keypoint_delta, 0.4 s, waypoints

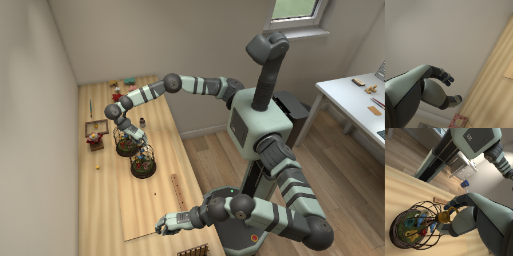R -220 901 779, 0 100 0, 95 0 -32, 30, tips 13 18 104, 20 61 105, 5 61 105, -9 34 55. L -53 810 326, -39 91 -15, 92 40 1, 32, tips 12 -17 104, 20 -62 105, 6 -62 105, -8 -33 55. Base. Camera 1113, 3 71 70, 100 -4 0

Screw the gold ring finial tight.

R500500499510501497489500504t500507500i500495500m500495500r500500500 L500501499503501501495498501t500500500i500500500m500500500r500500500
